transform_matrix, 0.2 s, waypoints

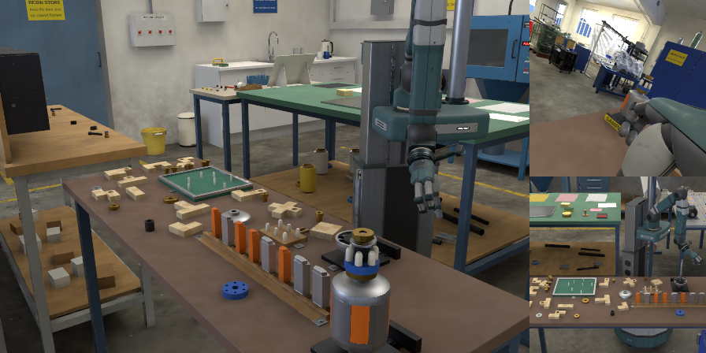R 495 -112 143, 43 11 -90, 76 -57 29, 67, tips 16 -12 123, 23 69 99, 5 71 104. Base. Camera 1526 -570 569, -95 7 -29, 8 100 -2
matrix: 0.484 0.764 0.427 0.495 0.812 -0.574 0.108 -0.112 0.328 0.295 -0.898 0.143; gripper: 0.067; thumb: 0.016 -0.012 0.123; index: 0.023 0.069 0.099; middle: 0.005 0.071 0.104
base: 0.000 0.000 0.000

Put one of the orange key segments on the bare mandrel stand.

matrix: 0.656 0.615 0.437 0.509 0.604 -0.775 0.186 -0.160 0.453 0.142 -0.880 0.160; thumb: 0.015 -0.012 0.123; index: 0.023 0.068 0.099
